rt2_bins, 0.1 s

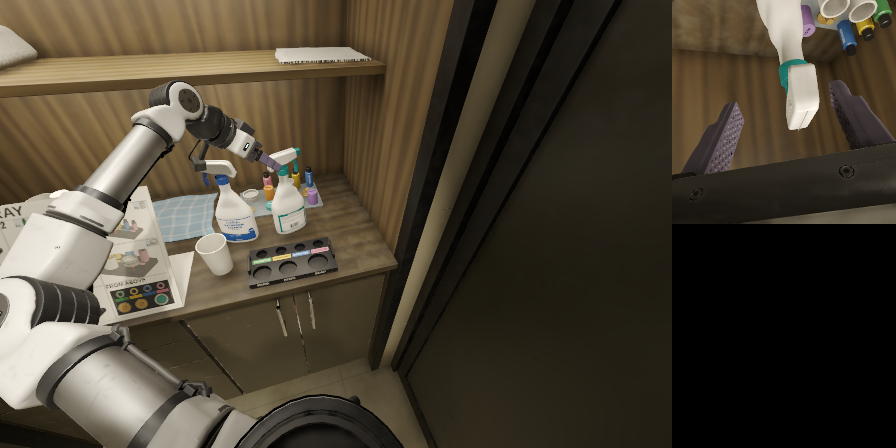R 845 72 350, 42 -52 -74, 78 62 1, 74. Base. Camera 252 -13 648, 74 -12 -67, -16 -99 0

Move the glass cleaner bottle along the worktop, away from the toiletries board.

0 135 126 122 128 128 128 84 128 128 128
